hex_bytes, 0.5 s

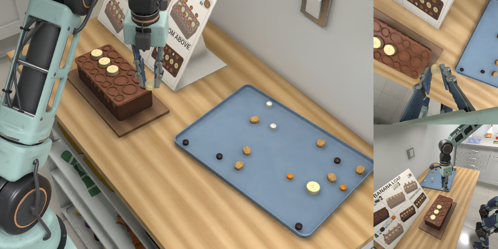R -90 921 1039, 1 100 0, 99 -1 -14, 25. Base. Camera 1066, 0 72 69, 100 0 0

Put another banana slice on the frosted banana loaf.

A2D43A86180080E771D2E800800800
